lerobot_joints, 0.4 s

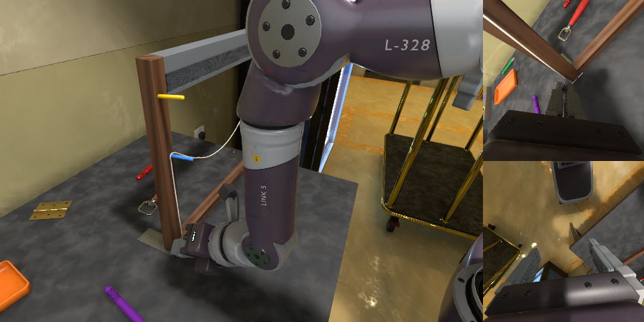R joints -7 -3 -2 130 0 55 7, 312 -158 1125, 0 0 -100, 0 100 0, 94. L joints 29 35 50 100 0 -57 126, 447 402 856, 69 38 -61, -15 -75 -64, 10. Torso joints 733. Camera 76 493 1296, 73 -42 -54, -48 -88 4
{"right_j1.pos": -6.9, "right_j2.pos": -3.1, "right_j3.pos": -2.0, "right_j4.pos": 130.2, "right_j5.pos": 0.0, "right_j6.pos": 54.9, "right_j7.pos": 6.8, "right_grip.pos": 100, "left_j1.pos": 28.8, "left_j2.pos": 35.3, "left_j3.pos": 49.6, "left_j4.pos": 100.1, "left_j5.pos": 0.1, "left_j6.pos": -57.5, "left_j7.pos": 126.1, "left_grip.pos": 10, "t1.pos": 733.3}

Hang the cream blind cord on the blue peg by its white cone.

{"right_j1.pos": -6.9, "right_j2.pos": -3.1, "right_j3.pos": -2.0, "right_j4.pos": 130.2, "right_j5.pos": 0.0, "right_j6.pos": 54.9, "right_j7.pos": 6.9, "right_grip.pos": 100, "left_j1.pos": 28.4, "left_j2.pos": 38.3, "left_j3.pos": 49.7, "left_j4.pos": 97.7, "left_j5.pos": -0.4, "left_j6.pos": -56.9, "left_j7.pos": 131.1, "left_grip.pos": 0, "t1.pos": 733.4}
